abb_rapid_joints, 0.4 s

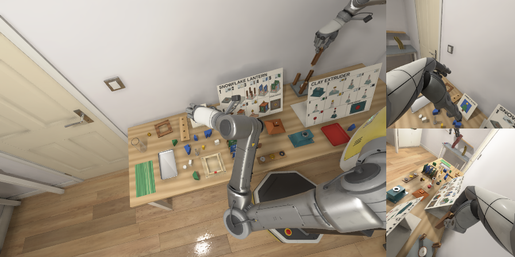R joints -15 93 6 111 122 -57 -51, 439 -510 1150, -6 4 -100, 54 84 0, 5, tips 16 35 134, 17 63 135, 7 49 68, -11 47 60. L joints 22 36 -17 137 15 -89 90, 607 222 1259, 45 -52 -72, -82 -55 -11, 104, tips 9 10 133, 25 -112 135, 6 -113 135, -11 -113 131. Torso joints 929. Base. Camera 271 510 1853, 44 -27 -86, -71 -69 -15
T_ROB_R: MoveAbsJ [-14.8,93.5,6.0,110.6,121.8,-57.5,-51.0], vmax, fine, tool0;
T_ROB_R: g_MoveTo 4.5;
T_ROB_R: Set_thumb [16.0,35.1,134.0];
T_ROB_R: Set_index [17.0,63.1,135.4];
T_ROB_R: Set_middle [7.0,48.6,68.1];
T_ROB_R: Set_ring [-10.7,47.0,60.3];
T_ROB_L: MoveAbsJ [22.1,35.8,-16.9,137.4,14.9,-88.6,90.0], vmax, fine, tool0;
T_ROB_L: g_MoveTo 103.7;
T_ROB_L: Set_thumb [8.8,9.9,133.1];
T_ROB_L: Set_index [24.9,-112.5,134.8];
T_ROB_L: Set_middle [6.5,-112.5,135.3];
T_ROB_L: Set_ring [-11.4,-113.2,131.3];
Set_torso [928.8];
Set_base [0.0,0.0,0.0];

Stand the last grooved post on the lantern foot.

T_ROB_R: MoveAbsJ [-14.6,93.6,5.8,110.8,121.7,-57.4,-50.7], vmax, fine, tool0;
T_ROB_R: g_MoveTo 0.0;
T_ROB_R: Set_thumb [18.0,56.2,126.9];
T_ROB_R: Set_index [20.4,42.8,127.3];
T_ROB_R: Set_middle [6.9,48.6,67.9];
T_ROB_L: MoveAbsJ [22.0,35.9,-16.7,137.3,15.1,-88.3,89.9], vmax, fine, tool0;
Set_base [-33.0,-60.0,-1.5];
